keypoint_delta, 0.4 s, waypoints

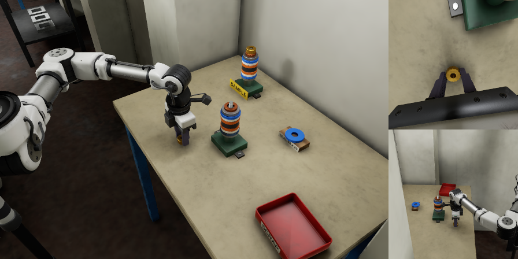R -68 695 687, 0 100 0, 51 0 -86, 33. Base. Camera 716, -3 69 72, 100 4 0

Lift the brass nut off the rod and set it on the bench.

R500507500489500520512500480
